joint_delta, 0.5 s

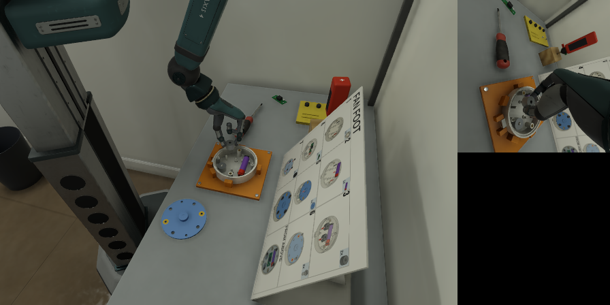R joints 24 76 131 -61 -30, 342 -129 79, -11 -28 -95, 99 0 -12, 9, tips 15 31 124, 15 65 125, 7 44 63. Torso joints 856. Base. Camera 248 -704 632, 11 69 -71, 98 -21 -5

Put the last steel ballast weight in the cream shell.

R512533484486496491t501510497i501490497m500500500 B500500500
